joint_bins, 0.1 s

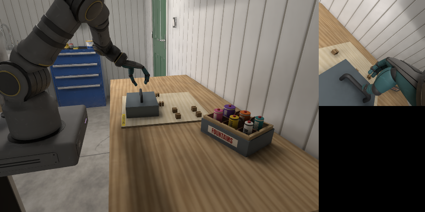R joints 18 42 81 123 -101 75 116, 408 257 136, 21 -2 -98, 97 -9 21, 31, tips 12 17 104, 18 60 105, 4 61 105. Torso joints 521. Base. Camera 303 -577 370, 20 90 -39, 97 -23 -1

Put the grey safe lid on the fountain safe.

125 130 123 129 124 127 132 96 128 128 128 128 128 128 128 128 128 128 128 128 128
